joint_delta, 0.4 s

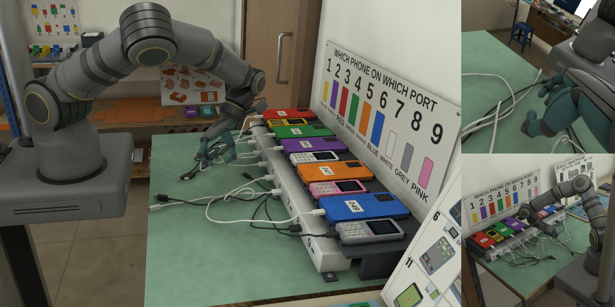R joints 34 53 59 100 132 -102 40, 388 -21 71, 8 -37 -93, -98 -21 0, 15, tips 15 19 91, 14 59 91, 6 36 62. Torso joints 564. Base. Camera 297 -776 502, 14 88 -46, 99 -15 1

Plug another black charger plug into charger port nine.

R552502498496601520630499t500500500i500501500m500500500 B500500500
